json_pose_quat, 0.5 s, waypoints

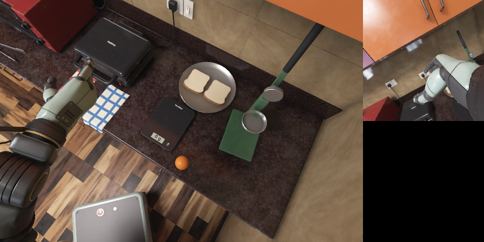R 502 -331 521, 90 16 -40, 24 -96 17, 49, tips 15 3 124, 15 91 125, 6 43 74, -10 40 66. Camera 211 -507 901, 32 -8 -95, -23 -97 0
{"arm": {"position": [0.502, -0.331, 0.521], "rotation": [0.004, 0.825, 0.148, 0.545], "gripper": 0.049, "thumb": [0.015, 0.003, 0.124], "index": [0.015, 0.091, 0.125], "middle": [0.006, 0.043, 0.074], "ring": [-0.010, 0.040, 0.066]}}

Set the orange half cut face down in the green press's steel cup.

{"arm": {"position": [0.474, -0.367, 0.430], "rotation": [0.024, 0.881, -0.041, 0.472], "gripper": 0.041, "thumb": [0.015, 0.006, 0.124], "index": [0.015, 0.087, 0.125], "middle": [0.006, 0.044, 0.075], "ring": [-0.010, 0.040, 0.067]}}
